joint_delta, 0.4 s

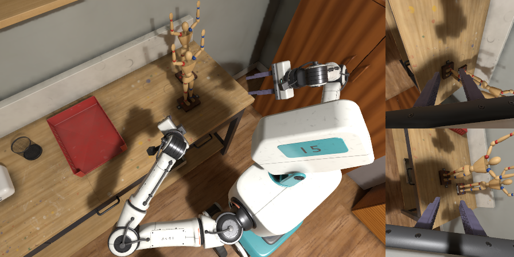R joints 106 54 -48 130 95 -102 -2, 400 -177 315, 67 23 -71, 74 -28 61, 50. L joints 100 62 -69 128 84 -75 -20, 478 161 224, 62 -34 -71, 78 14 61, 50. Torso joints 318. Base. Camera 77 372 1040, 37 -29 -88, -59 -81 2

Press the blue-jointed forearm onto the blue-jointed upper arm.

done
